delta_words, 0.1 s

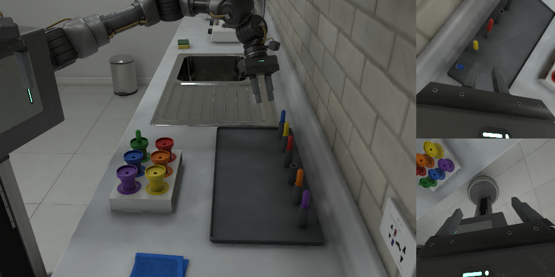R -388 264 651, 0 100 0, -40 0 -92, 110. L 161 449 1039, 17 85 -50, -94 -1 -34, 30. Base. Camera 606, -1 49 87, 100 2 0

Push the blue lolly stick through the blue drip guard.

R near 1 tipaway 0 L right 49 down 8 away 17 tipaway 1 ccw 1 tipright 1 B500500500
